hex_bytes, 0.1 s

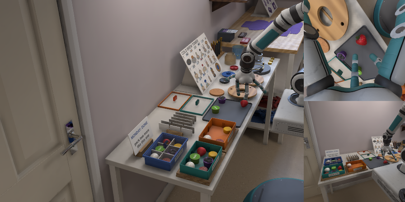R 462 889 1744, 1 96 27, -57 22 -79, 117, tips 0 -119 127, 112 -36 129, 32 45 146, -12 22 156, -112 -36 129. Base. Camera 988, -3 47 88, 100 6 0

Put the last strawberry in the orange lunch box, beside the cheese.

80A7948477AF7C9786435800800800800800800800800800800800800800800800800800800
